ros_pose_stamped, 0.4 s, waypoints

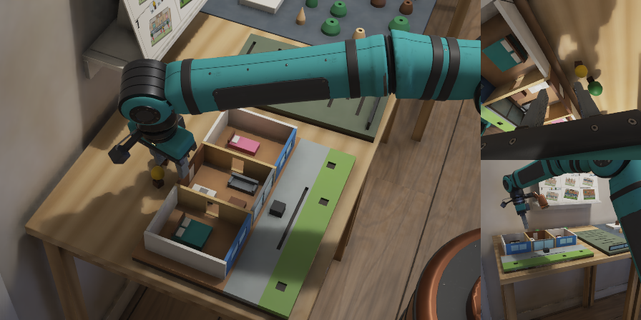R 855 -5 865, -12 -19 -98, 87 -50 -1, 44. Camera 702 810 1830, 2 -66 -75, -99 -9 5
pose: {position: {x: 0.8554, y: -0.0049, z: 0.8649}, orientation: {x: 0.860, y: 0.499, z: -0.098, w: 0.053}}
gripper: {position: 0.0442}

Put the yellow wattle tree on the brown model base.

pose: {position: {x: 0.8897, y: -0.0367, z: 0.8386}, orientation: {x: 0.869, y: 0.474, z: -0.123, w: 0.065}}
